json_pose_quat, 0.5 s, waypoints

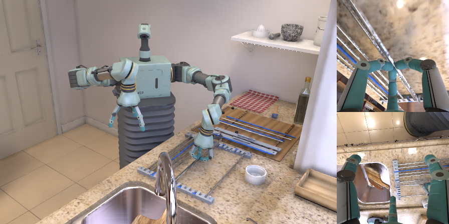R 549 -178 491, 0 1 -100, -5 100 1, 142, tips 0 -82 147, 71 41 147, -71 41 147. L 594 140 284, -14 -11 -98, 75 64 -18, 3, tips 0 14 132, 6 -4 133, -6 -4 133. Base. Camera 1805 -366 1128, -87 25 -42, 27 96 2
{"right": {"position": [0.549, -0.178, 0.491], "rotation": [0.000, -0.025, 1.000, 0.003], "gripper": 0.142, "thumb": [0.000, -0.082, 0.147], "index": [0.071, 0.041, 0.147], "middle": [-0.071, 0.041, 0.147]}, "left": {"position": [0.594, 0.140, 0.284], "rotation": [0.039, -0.419, -0.904, 0.081], "gripper": 0.003, "thumb": [0.000, 0.014, 0.132], "index": [0.006, -0.004, 0.133], "middle": [-0.006, -0.004, 0.133]}, "base": [0.000, 0.000, 0.000]}

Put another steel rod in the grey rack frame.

{"right": {"position": [0.548, -0.177, 0.491], "rotation": [0.000, -0.025, 1.000, 0.002]}, "left": {"position": [0.594, 0.140, 0.281], "rotation": [0.037, -0.418, -0.904, 0.081], "gripper": 0.000, "thumb": [0.000, 0.009, 0.130], "index": [-0.002, 0.001, 0.127], "middle": [0.001, 0.000, 0.128]}}
